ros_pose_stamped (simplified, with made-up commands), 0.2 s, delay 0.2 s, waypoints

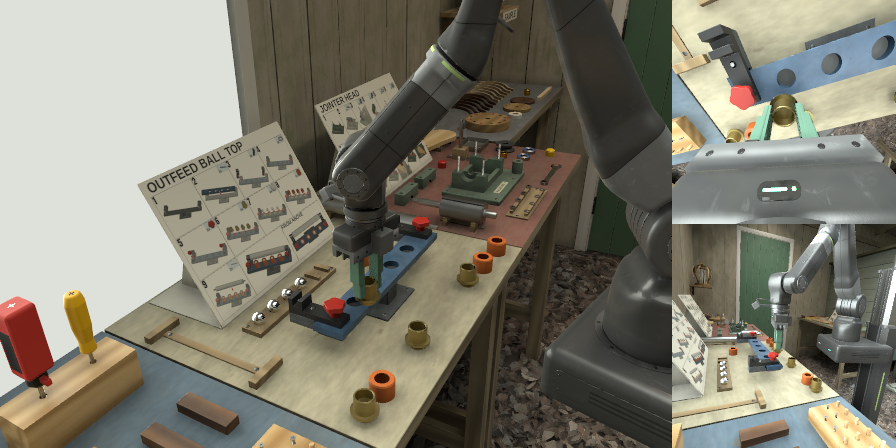R 455 186 114, 0 0 -100, 2 -100 0, 32. Base. Camera -100 785 633, 65 -62 -44, -71 -70 -4
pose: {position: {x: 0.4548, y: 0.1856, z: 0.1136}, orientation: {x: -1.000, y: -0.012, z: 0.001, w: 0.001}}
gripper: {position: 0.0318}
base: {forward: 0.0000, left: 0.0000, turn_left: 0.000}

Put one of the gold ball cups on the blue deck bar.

pose: {position: {x: 0.4902, y: 0.1797, z: 0.1022}, orientation: {x: -0.993, y: -0.117, z: -0.002, w: 0.002}}
gripper: {position: 0.0213}
base: {forward: 0.0002, left: -0.0007, turn_left: 0.000}
